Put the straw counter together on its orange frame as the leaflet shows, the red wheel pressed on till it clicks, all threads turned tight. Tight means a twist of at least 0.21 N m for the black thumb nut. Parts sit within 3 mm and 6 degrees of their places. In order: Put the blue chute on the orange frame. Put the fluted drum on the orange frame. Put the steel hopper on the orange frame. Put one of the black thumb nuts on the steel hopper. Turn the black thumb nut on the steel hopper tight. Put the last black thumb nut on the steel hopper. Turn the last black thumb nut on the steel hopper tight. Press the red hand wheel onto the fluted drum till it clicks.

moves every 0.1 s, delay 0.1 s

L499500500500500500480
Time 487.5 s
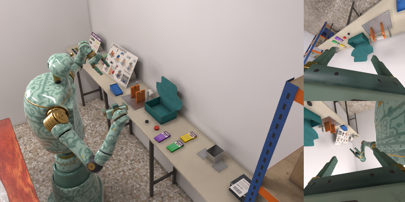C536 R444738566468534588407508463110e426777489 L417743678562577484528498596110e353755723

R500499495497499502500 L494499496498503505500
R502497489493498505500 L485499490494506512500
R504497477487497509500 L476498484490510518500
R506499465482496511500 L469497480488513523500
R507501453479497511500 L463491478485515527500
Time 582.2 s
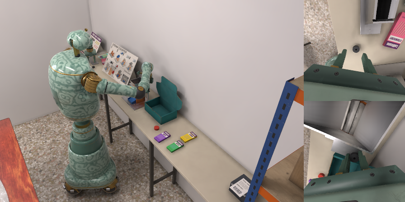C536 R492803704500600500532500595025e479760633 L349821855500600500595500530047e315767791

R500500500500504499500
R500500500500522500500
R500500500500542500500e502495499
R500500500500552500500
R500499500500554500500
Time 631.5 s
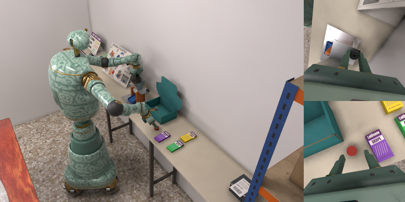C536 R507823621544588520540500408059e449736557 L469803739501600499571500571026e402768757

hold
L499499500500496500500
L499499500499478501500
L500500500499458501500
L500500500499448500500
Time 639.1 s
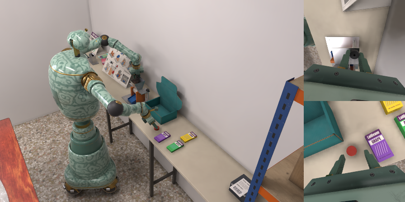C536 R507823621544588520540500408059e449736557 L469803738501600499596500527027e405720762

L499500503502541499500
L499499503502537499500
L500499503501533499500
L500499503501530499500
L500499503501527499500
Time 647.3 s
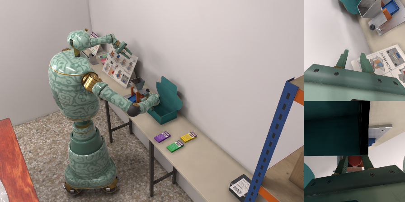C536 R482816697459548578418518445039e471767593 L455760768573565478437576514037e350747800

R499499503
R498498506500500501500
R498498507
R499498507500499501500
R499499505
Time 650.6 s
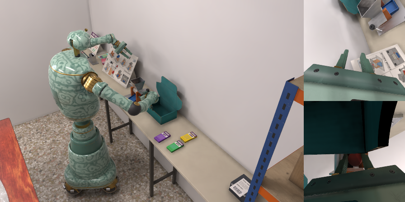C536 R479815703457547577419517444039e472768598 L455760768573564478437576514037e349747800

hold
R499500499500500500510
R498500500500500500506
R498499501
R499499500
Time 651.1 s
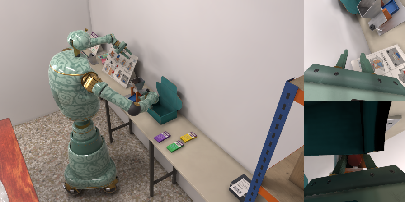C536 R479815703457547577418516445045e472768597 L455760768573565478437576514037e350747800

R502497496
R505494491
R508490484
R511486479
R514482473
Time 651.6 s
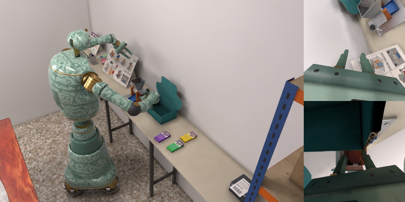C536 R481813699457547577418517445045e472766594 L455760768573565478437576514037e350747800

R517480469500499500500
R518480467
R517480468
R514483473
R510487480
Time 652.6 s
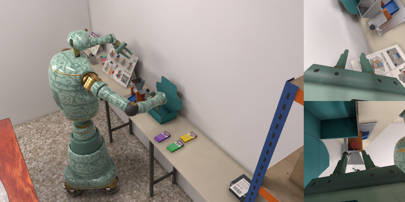C536 R493800679457547577419517444045e469757583 L455760768573565478437576514037e350747800

hold
hold
hold
hold
hold
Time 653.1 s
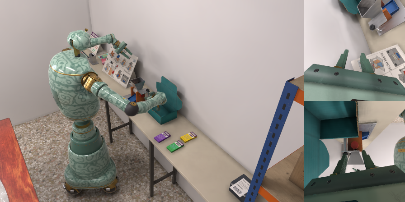C536 R493800679457547577419517444045e469757583 L455760768573565478437576514037e350747800

hold
hold
hold
hold
hold
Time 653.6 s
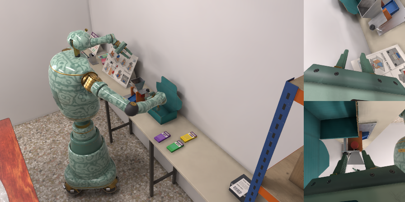C536 R493800679457547577419517444045e469757583 L455760768573565478437576514037e350747800

done
